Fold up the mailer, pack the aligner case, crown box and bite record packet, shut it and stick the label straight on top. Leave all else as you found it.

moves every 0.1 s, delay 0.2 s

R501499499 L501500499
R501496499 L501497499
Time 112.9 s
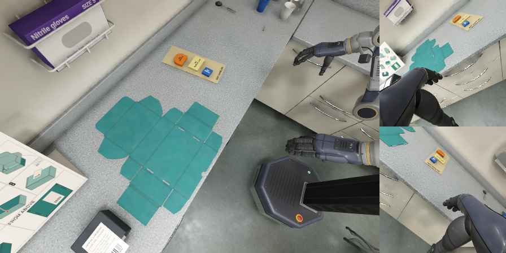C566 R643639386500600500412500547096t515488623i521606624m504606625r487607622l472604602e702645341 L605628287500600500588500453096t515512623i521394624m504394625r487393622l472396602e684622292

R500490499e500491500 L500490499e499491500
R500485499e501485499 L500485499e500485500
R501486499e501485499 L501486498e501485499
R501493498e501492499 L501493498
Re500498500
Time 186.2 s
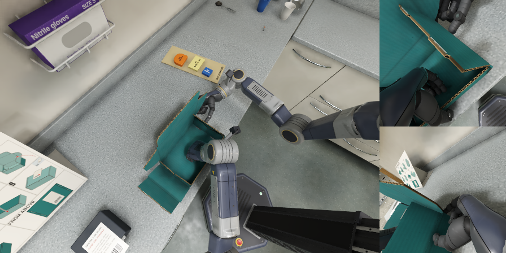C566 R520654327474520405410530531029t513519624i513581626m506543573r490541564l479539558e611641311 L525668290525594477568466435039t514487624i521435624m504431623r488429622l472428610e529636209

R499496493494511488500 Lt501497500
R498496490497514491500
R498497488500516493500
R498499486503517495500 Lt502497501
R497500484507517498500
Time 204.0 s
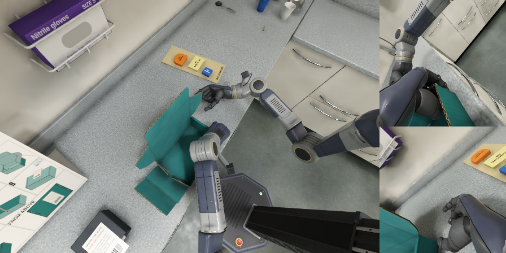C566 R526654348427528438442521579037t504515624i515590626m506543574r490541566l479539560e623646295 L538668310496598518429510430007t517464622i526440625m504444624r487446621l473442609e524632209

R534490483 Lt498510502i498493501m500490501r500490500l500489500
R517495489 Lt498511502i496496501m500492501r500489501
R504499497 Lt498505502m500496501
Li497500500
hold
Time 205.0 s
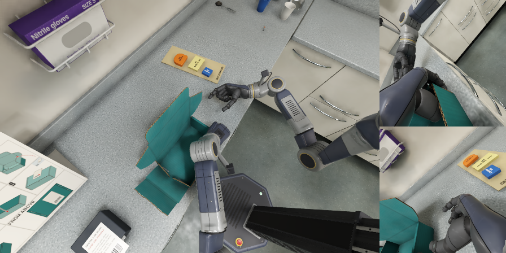C566 R539651345427528438441520579048t515504625i515590626m506543574r490541566l479539560e627646287 L539668310496598518429510430028t515475625i521432625m504432625r488432621l473429610e524632209

hold
R501500498
hold
R501500499
L500498499
L500484499e491494502
L501467499
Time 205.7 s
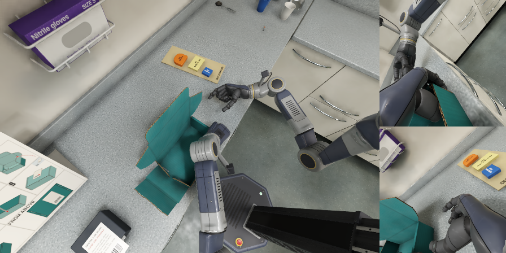C566 R539651344427528438441520579048t515504625i515590626m506543574r490541566l479539560e627646287 L539668310496598518429510430028t515475625i521432625m504432625r488432621l473429610e524632209

L501460499
L501460499
R500499498506497501500 L501469499
R499498498513493501500t501499500i500501500 L501481500
R498497497516491501500 L501491499
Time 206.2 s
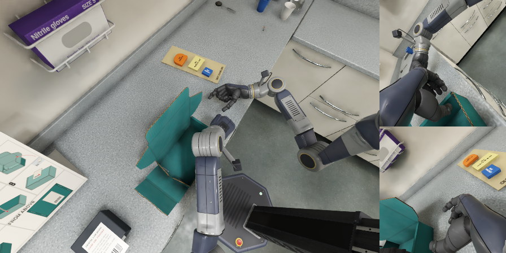C566 R539651344428530438440517578048t515504625i515590626m506543574r490541566l479539560e627646287 L539649310496598518429510430028t515475625i521432625m504432625r488432621l473429610e517627212

R498497497517491502500t500499500 L499496497
R499497497517491502500 L489492484501499499500
R499497497517491502500t500499500i500501500 L479485468503497498500t500499500m500501500l500501500e501505470
R499497496517491502500t500499500 L473481459503496497500i500501500r500501500
R499497495516491501500i500501500 L473481458503497497500t500498500i499500500
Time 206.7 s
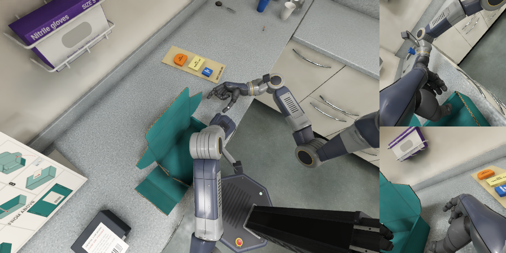C566 R539651344437547438427491568049t515503625i515591626m506543574r490541566l479539560e625646290 L534643303497598520431513429028t515475625i521432625m504432625r488432621l473430610e517627206

R499497496516491501500t500499500i500501500 L473481459503497497500i500501500
R499497497517491502500t500499500 L473481460502496497500r500501500l500501500
R499498497517492502500 L473483460503496497500i500501500m500501500
R499498497516492502500t500499500i500501500 L472486459504496497500t500498500i500502500m500502500r500502500l500502500e510503473
R499497496516491502500 L471496458505494495500t500493498i500503499
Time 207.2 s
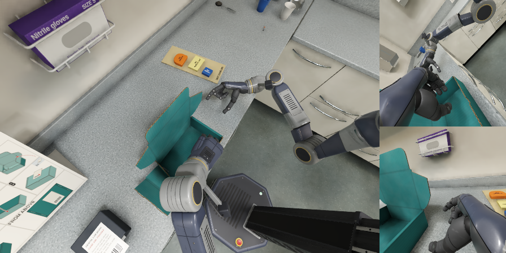C566 R538650342444563446418469549051t515502625i515592626m506543574r490541566l479539560e624646293 L520633281500596527437521425025t515473625i521433625m504433625r488433621l473431610e522631190

R499497496516491501500t500499500i500501500 L470506457507491493500t500497500i500502500m500502500r500502500l500503500
R499497497517491501500t500499500 L470511457508490492500t500493498i500503499m500502499r500502500
R500498497517491502500t500499500i500501500 L469512458508491492500t501485495i499508498m500504498r500503500l500503500
R500498495516491502500t500499500 L469512458508491492500t500501500i500501500m499500500
R498497494516491501500t500499500i500501500 L469512458508490492500t501492497i500504499m500503499r500503500l500503500e516503491
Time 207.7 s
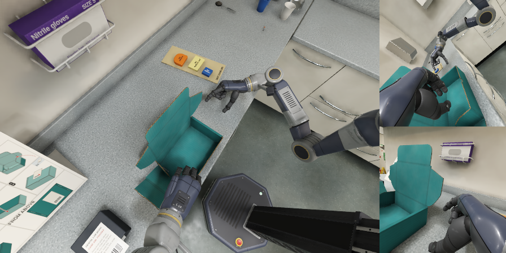C566 R538649341450576459414455522053t515501625i515593626m506543574r490541566l479539560e623646296 L504635258507591541452539421011t516464623i521438624m504437624r488436621l473434610e538637180

R497496492516492501500 L469512458508490492500t499508503i500497502m500500501e511501490
R497496490516492502500t500499500i500501500 L470512458508490493500t500499500i500501500r500503500l500503500e505499492
R497496490516491502500 L470512458508490493500t501488496i500507498m500503499e501497492
R497496490517491502500t500499500i500501500 L473513462508490493500t499501501i500503500m500504500r500502500l500502500e498496492
R497496490517491502500 L489521485507492493500i500501501
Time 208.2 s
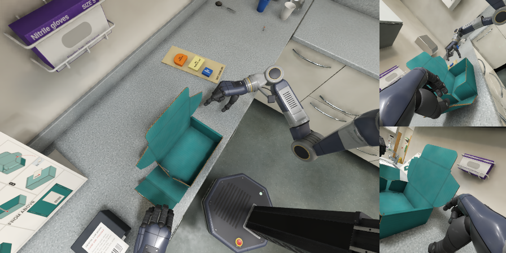C566 R536648337452584476414449492055t515499625i515594626m506543574r490541566l479539560e622646296 L488641235509581558475558423006t516461622i521441624m504438625r488440621l473438610e544638175

R498496490516491501500t500499500i500501500 L507530512506493494500t499505502i500498501m500499501r500501500l500501500
R498496491516491501500 L514527521504494496500t502485495i500507498m500503499r500501500
R498496492516491502500t500499500i500501500 L512518516502496498500t501497499i500502499m500501500
R498497490516491502500 L507509507t502486494i499508497m500505498
R497497489516491502500t500499500i500501500 L502502502501500500500t499508503i500497501m500498501
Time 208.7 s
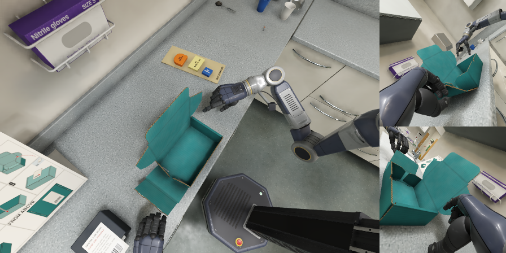C566 R534646333451587495420453462057t515498625i515596626m506543574r490541566l479539560e623646296 L488654237509574567490568427000t516455621i521445624m504443624r488442621l473439610e552642182

R497496489517491502500 Lt500497500i500502500m500501500
R497497490517491502500t500499500 Lt500502501i500500501m500498501
R498497491516492501500 Lt500506502i500499501m500500501
R498497491516492501500i500501500
R498497490516491502500
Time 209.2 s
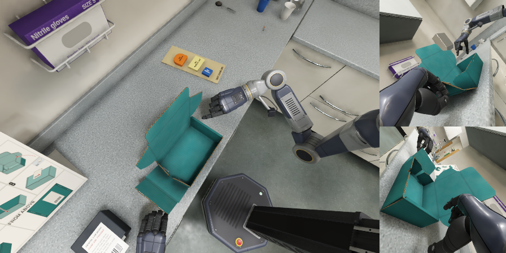C566 R532645328447584514430466437059t515496625i515597626m506543574r490541566l479539560e623646294 L488654237509573568490568428000t515458623i521444625m504442625r488442621l473439610e552642182

R498497491516491502500t500499500
R498497492516491502500
R499497492516491502500
R499498492517491501500
R499498492516492501500
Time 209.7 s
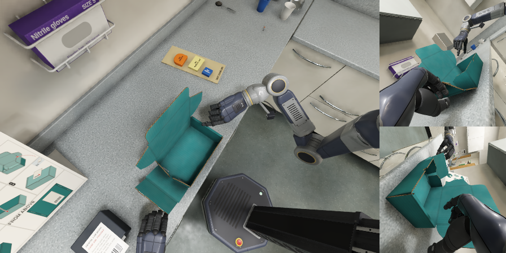C566 R530643324440575529444486418060t515495624i515598625m506543574r490541566l479539560e624646293 L488654237509573568490568428006t515464624i521443625m504442625r488442621l473439610e552642182

R499499495510495501500
R500499497504497501500
hold
R502500500500500500500
hold
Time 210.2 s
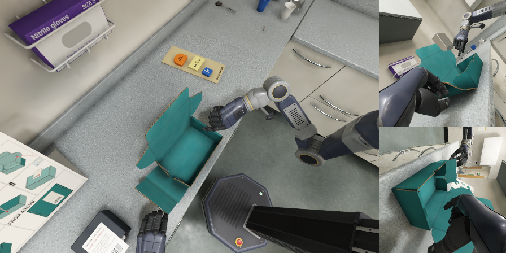C566 R529642321436568535452499413060t515495624i515598625m506543574r490541566l479539560e625646292 L488654237509573568490568428006t515464624i521443625m504442625r488442621l473439610e552642182

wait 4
R501499501
L502499500
hold
hold
L501500500
Rt500499500i501502500m500500503r500499500
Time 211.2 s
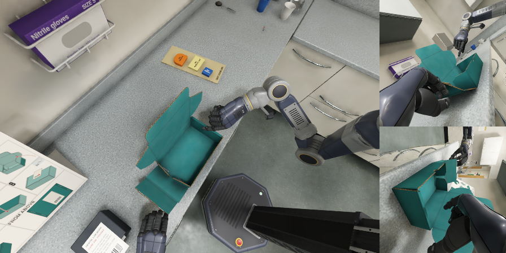C566 R530642322436568535451499413060t515495624i515598625m506543574r490541566l479539560e625646292 L489654237509573568490568428006t515464624i521443625m504442625r488442621l473439610e553642182

Rt500497500i503504500m499504520r500498511l500500502
Rt500495499i505506499m498525542r498508537l501499522
Rt500494499i505505499m498549546r496541553l497520545
Rm499558530r496559544l493555542
Rm500536509r498553519l490562521
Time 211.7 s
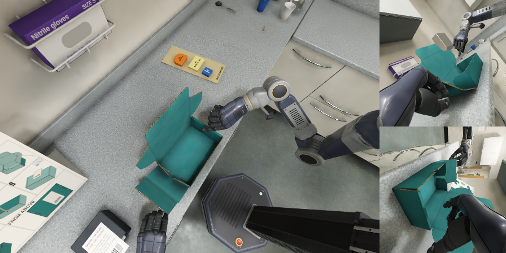C566 R530642322436568535451499413078t515491624i519604625m504564616r488548603l480538583e625646292 L489654237509573568490568428006t515464624i521443625m504442625r488442621l473439610e552642182

Rm500520500r502529502l495541501
Rr501515497l499519493
Rl501508496
Rt500502501i500498501m500499500r500502499l501503498 L501499501
R501500500 L491498509500505500500
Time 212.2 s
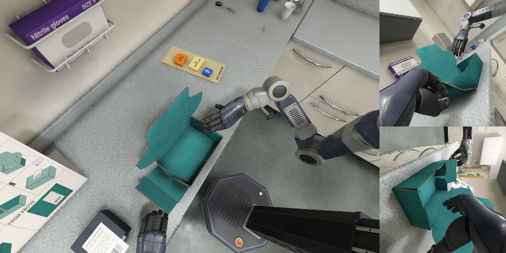C566 R530642322436568535451499413096t515488623i521605624m504606626r487605622l472601604e625646292 L488654237509573568490568428006t515464624i521443625m504442625r488442621l473439610e552642182

R500501500500501500500t500505502r500497500l500498501 L479496520500510500500
R498502500t500502501i500498501r500496500 L481497517499508500500
R497502500t500506502i500495502m500498500r500494500l500499501 L492498507
R498501500500501500500t500504500i500495500m500496500r500496500 L500498501
R500500500i500498500m500496500r500495500l500498501
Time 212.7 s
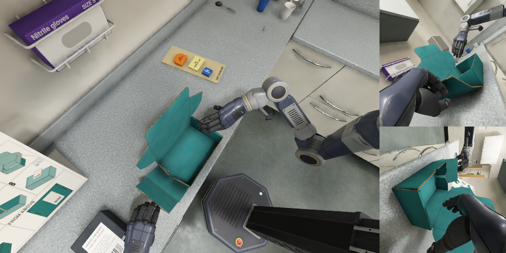C566 R528643322436568536451499413095t515492624i521602626m504604626r487601621l472599605e625646293 L481654243517574566483568428006t515464624i521443625m504443625r488442621l473440610e539637179

R500501500t500502499i500498499m500496500
R498502500500501500500t500503500i500496500m500496500r500495500l500498501
R497502500t500504500m500496500l500497501
R498501501501501500500t500505500i500496500m500496500r500495500l500496502
R499501501i500496500m500495500r500496500l500497501
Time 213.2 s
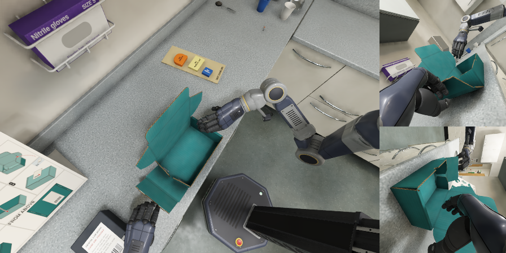C566 R527644322437569537449499414082t515499625i521595626m504597626r487594621l472596607e625646293 L482653243516574566483568428006t515464624i521443625m504443625r488442621l473440610e540638179

R499501500500501501500t500504500i500496500r500495500l500495502
R499501500t500504500i500496500m500495500r500496500
R498501500500501500500t500504500i500496500m500495500r500495500l500494501
R498501500t500504500i500496500m500495500r500496500
R498502500500501500500t500504500i500496500m500495500r500495500l500496500
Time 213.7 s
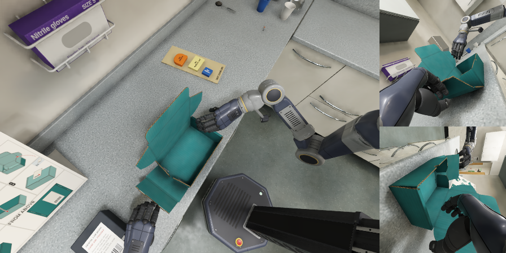C566 R525645322438568538447500415069t515505624i521589626m504590626r487587621l472589609e624646293 L482653243516574566483568429006t515464624i521443625m504443625r488442621l473440610e540638179

R498502500500501500500t500504500i500496500m500495500r500496500l500497500
R499501500500501500500t500504500i500496500m500495500r500495500l500495500
R499501500500501500500t500504500i501496500m500495500r500496500
R498502500500501500500t500504500i501496500m500495500r500495500l500496500
R498501500t500504500i500495500m500495500r500496500l500497500
